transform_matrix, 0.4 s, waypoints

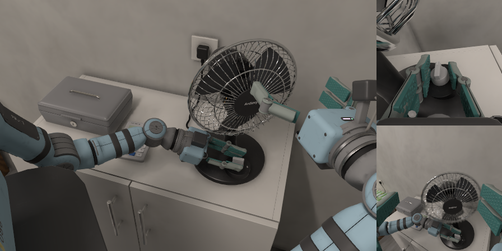R 538 -23 427, 18 98 -7, 96 -19 -20, 120. L 589 151 60, 79 -52 -31, -59 -77 -22, 30. Camera 199 -339 743, 33 66 -68, 90 -44 1
right matrix: 0.214 0.959 0.183 0.538 0.030 -0.194 0.981 -0.023 0.976 -0.204 -0.070 0.427; gripper: 0.120
left matrix: 0.129 -0.595 0.794 0.589 -0.362 -0.773 -0.521 0.151 0.923 -0.220 -0.315 0.060; gripper: 0.030

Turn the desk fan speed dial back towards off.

right matrix: 0.213 0.960 0.183 0.538 0.030 -0.194 0.981 -0.023 0.976 -0.204 -0.070 0.427
left matrix: 0.154 -0.539 0.828 0.589 -0.352 -0.813 -0.464 0.150 0.923 -0.220 -0.315 0.060; gripper: 0.026
